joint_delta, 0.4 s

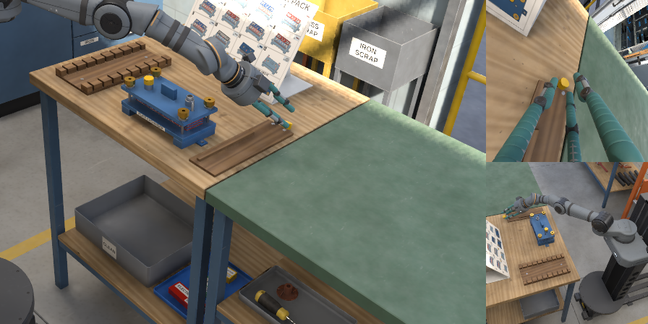R joints 18 36 90 25 41 32 10, 714 -559 902, 68 -33 -66, 64 -18 75, 40. Torso joints 823. Base. Camera -559 -1476 1812, 64 52 -57, 68 -73 10

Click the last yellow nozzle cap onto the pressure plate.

R576398515486487479539500
